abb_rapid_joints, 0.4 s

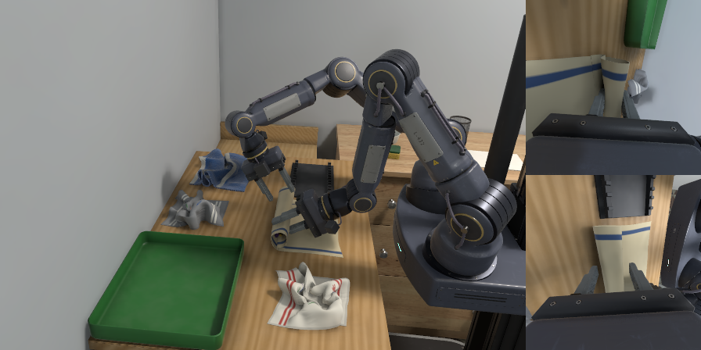R joints -9 64 18 56 -21 98 -59, 501 -49 65, -51 1 -86, -86 0 51, 57. L joints -37 51 -14 131 -148 56 78, 489 73 31, 87 -1 -50, 50 -1 87, 27. Torso joints 486. Base. Camera 418 1105 706, 10 -88 -46, -99 -13 2
T_ROB_R: MoveAbsJ [-8.8,63.8,17.6,55.6,-20.7,98.2,-59.0], vmax, fine, tool0;
T_ROB_R: g_MoveTo 56.9;
T_ROB_L: MoveAbsJ [-36.8,50.9,-14.5,131.0,-147.5,56.2,78.1], vmax, fine, tool0;
T_ROB_L: g_MoveTo 27.0;
Set_torso [485.5];
Set_base [0.0,0.0,0.0];

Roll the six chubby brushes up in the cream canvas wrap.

T_ROB_R: MoveAbsJ [-7.9,63.5,17.3,60.8,-21.0,93.5,-58.1], vmax, fine, tool0;
T_ROB_L: MoveAbsJ [-36.8,50.9,-14.5,131.0,-147.6,56.2,78.2], vmax, fine, tool0;
T_ROB_L: g_MoveTo 24.3;
Set_base [0.0,0.1,0.0];
